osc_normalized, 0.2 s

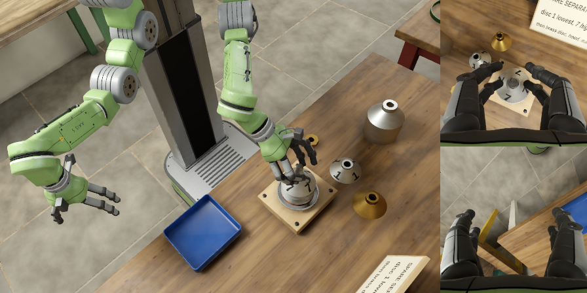R 299 -555 158, 0 0 -100, 59 81 0, 126, tips 18 -74 147, 18 74 147, -18 74 147, -18 -74 147. L 616 -92 163, 59 25 -76, 39 -92 0, 37, tips 19 27 147, 18 -27 147, -18 -27 147, -18 27 146. Base. Camera 889 -472 943, -50 29 -81, 66 74 -14

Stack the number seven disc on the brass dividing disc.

[0.000, 0.000, 0.000, 0.000, 0.000, 0.000, -1.00, 0.000, 0.000, 0.000, 0.000, 0.000, 0.000, 0.000, 0.000, 0.000, 0.000, 0.000, 0.000, 0.003, -0.003, -0.080, 0.000, 0.000, 0.000, 0.41, 0.000, 0.000, 0.000, 0.000, 0.000, 0.000, 0.000, 0.000, 0.000, 0.000, 0.000, 0.000, 0.000, 0.000, 0.000]
